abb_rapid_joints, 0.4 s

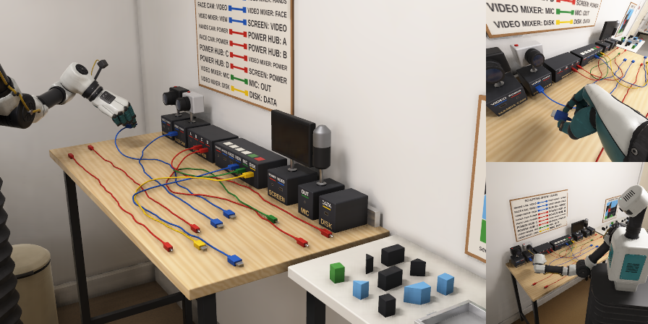R joints 31 -7 63 -52 -84 123, 580 -296 90, 47 -16 -87, -31 -95 1, 8, tips 16 29 124, 16 60 126, 7 44 67, -10 41 60, -22 41 54. Torso joints 415. Base. Camera -1243 -1198 600, 91 26 -31, 27 -96 -3
MoveAbsJ [31.1,-7.5,62.7,-51.9,-84.3,122.6], vmax, fine, tool0;
g_MoveTo 8.2;
Set_thumb [16.0,29.1,124.5];
Set_index [16.0,60.5,125.7];
Set_middle [6.7,44.2,66.8];
Set_ring [-10.0,41.5,59.6];
Set_little [-21.6,40.7,53.9];
Set_torso [414.5];
Set_base [0.0,0.0,0.0];

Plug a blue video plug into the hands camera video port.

MoveAbsJ [31.4,-7.3,62.1,-51.7,-84.2,122.8], vmax, fine, tool0;
g_MoveTo 0.0;
Set_thumb [15.9,36.0,122.5];
Set_index [16.1,54.3,123.4];
Set_middle [6.7,44.3,65.9];
Set_ring [-10.3,41.5,59.1];
Set_little [-20.8,40.7,53.4];
Set_base [10.9,-2.3,1.1];
